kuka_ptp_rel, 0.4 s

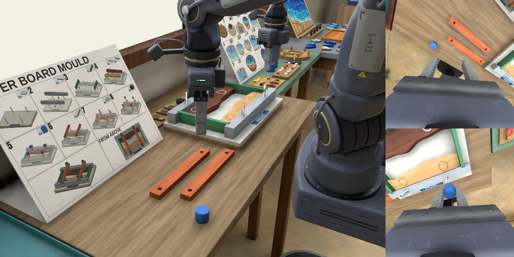R joints 9 7 18 115 -25 63 36, 362 -223 167, -1 0 -100, -26 -97 0, 28. L joints -49 -5 -51 116 -26 69 36, 330 299 192, 0 0 -100, 48 -88 0, 62. Torso joints 449. Base. Camera 5 892 515, 45 -77 -45, -86 -50 0

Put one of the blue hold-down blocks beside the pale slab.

R: PTP_REL {A1 -0.70, A2 11.54, A3 -2.45, A4 -2.70, A5 -5.81, A6 -7.60, A7 4.28}
R: GRIP(0.4)
L: PTP_REL {A1 -0.01, A2 -0.16, A3 0.07, A4 0.08, A5 -0.12, A6 0.05, A7 0.12}
